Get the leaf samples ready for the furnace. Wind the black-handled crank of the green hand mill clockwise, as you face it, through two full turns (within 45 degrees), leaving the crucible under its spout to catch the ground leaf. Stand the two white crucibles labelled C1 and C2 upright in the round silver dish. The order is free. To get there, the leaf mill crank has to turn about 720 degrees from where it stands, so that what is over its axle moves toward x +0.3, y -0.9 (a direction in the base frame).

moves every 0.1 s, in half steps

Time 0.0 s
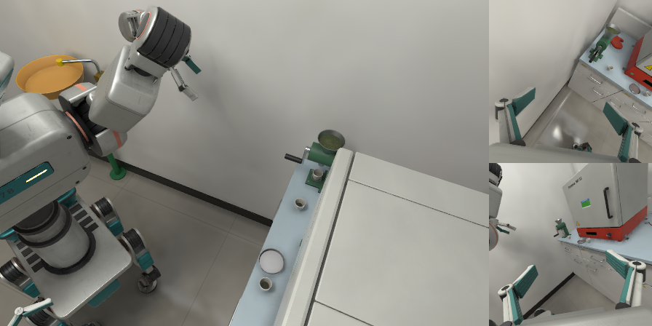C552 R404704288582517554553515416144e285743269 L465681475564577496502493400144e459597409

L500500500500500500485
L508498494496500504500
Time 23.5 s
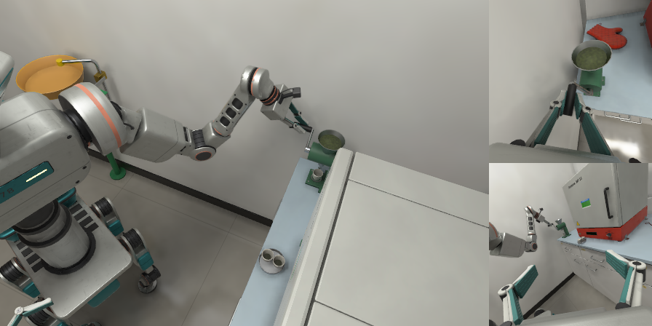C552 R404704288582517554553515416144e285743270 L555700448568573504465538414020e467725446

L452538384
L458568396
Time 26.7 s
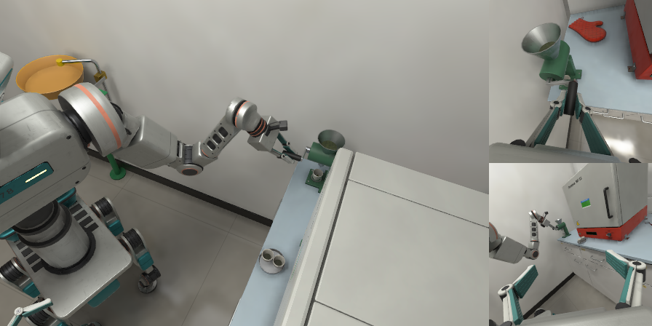C552 R404704288582517554553515416144e285743269 L546717427567574501462535414020e456739436

L518624536e432554426
L528612560e450536448
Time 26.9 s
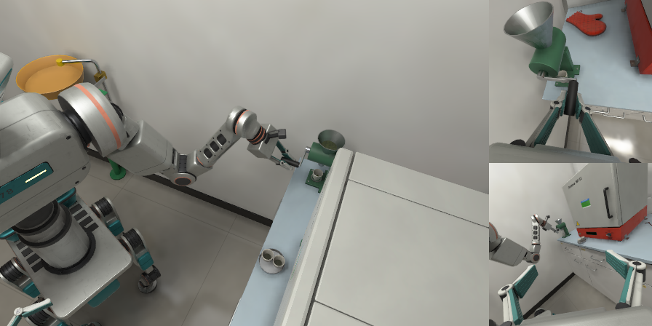C552 R404704287582517554553515416144e285743269 L546727428566575500461534414020e450744429

L536588578e472520472
L540566588e494504496
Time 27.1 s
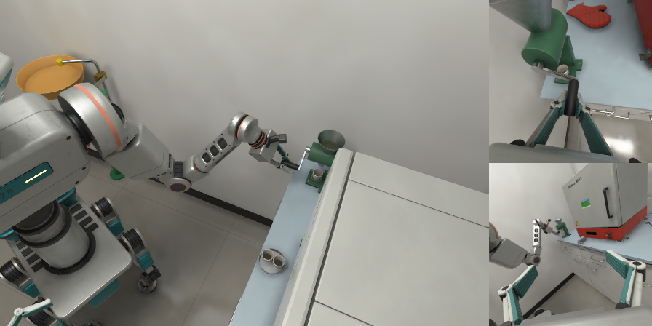C552 R404704287582517554552515416144e285743269 L548733430566575500461534414019e446746425

L538538584
L532514574
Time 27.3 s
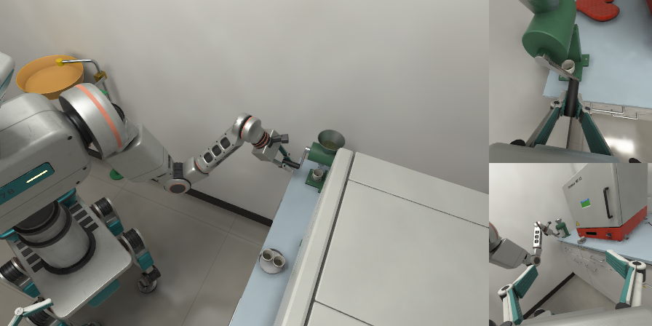C552 R404704288582517554552515416144e285743269 L551740438566575500461534414019e446747425

L520498550
L508488530
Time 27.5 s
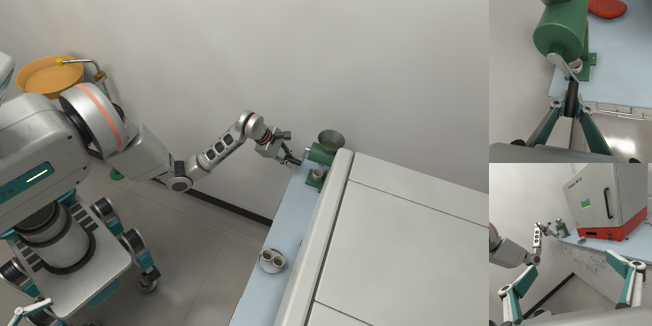C552 R404704288582517554552515416144e285743269 L553741442566576501461534414019e447746426

L502488516
hold
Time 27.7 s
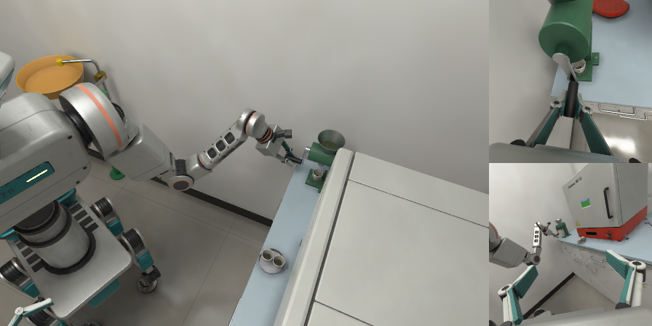C552 R404704288582517554552515416144e285743269 L554741443565576501461534414019e448745427

hold
hold
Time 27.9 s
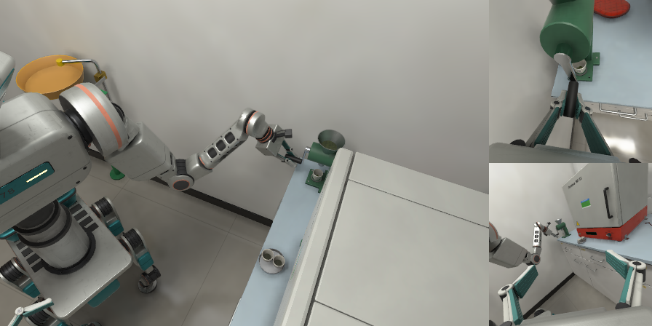C552 R405704288582517554552515416144e285743269 L554741443565576501462534414019e448745427

L498494504500500498533
hold
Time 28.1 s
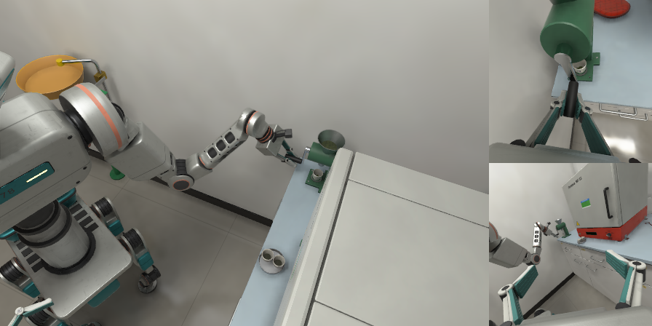C552 R405704288582517554552515416144e285743269 L554741443565576501462534414019e448745427

hold
hold
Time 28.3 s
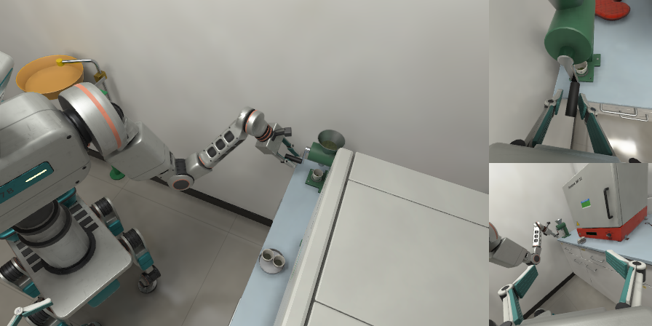C552 R404704288582517554553515416144e285743269 L554739444566575501462535414050e448745427

hold
hold
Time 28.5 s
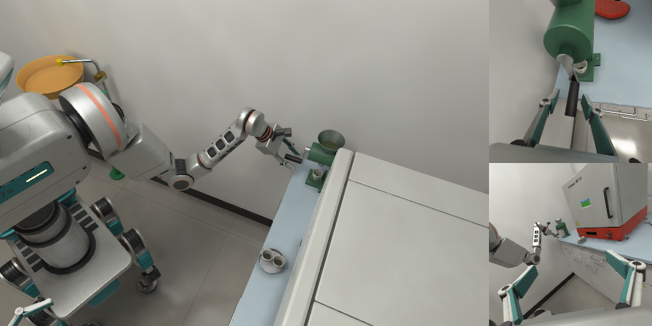C552 R404704288582517554552515416144e285743270 L554740444566575501462535414052e448745427

L498498500
L488486500
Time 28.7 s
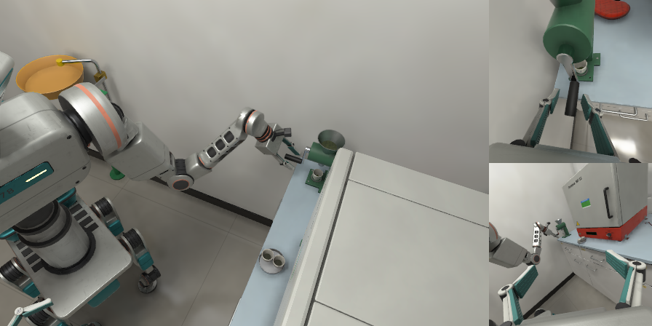C552 R404704288582517554553515416144e285743270 L554740444566575501462535414052e448745427

L474468500
L454442500
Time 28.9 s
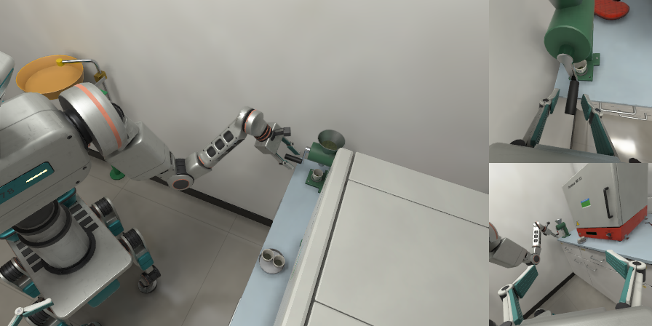C552 R404704288582517554552515416144e285743269 L553739444566575501462534414052e448745428

L440420500498500498500
L434400500498500496500
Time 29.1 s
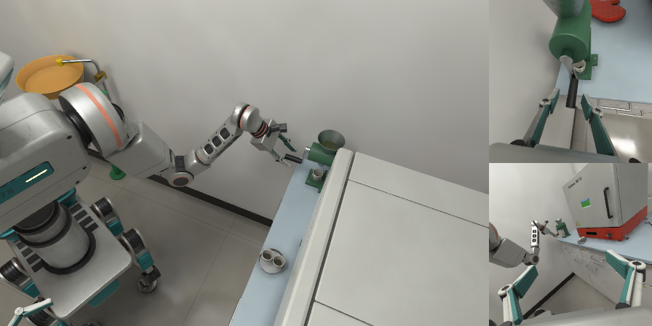C552 R404704288582517554553515416144e285743269 L548733444566575501462535414052e447745432

L436386500496502492500
L440378500494502490500
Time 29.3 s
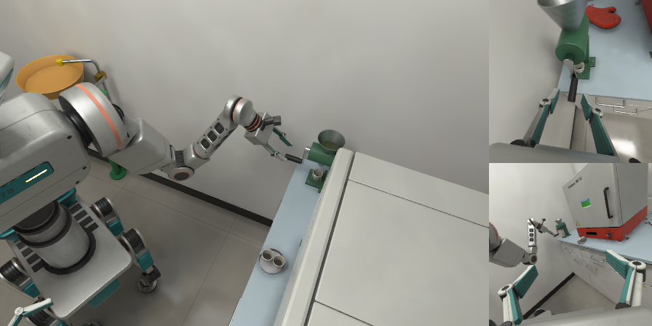C552 R404704288582517555553515416144e285743269 L543725444568574501463535414052e448744439

L448382500494502488500
L458400500494502490500
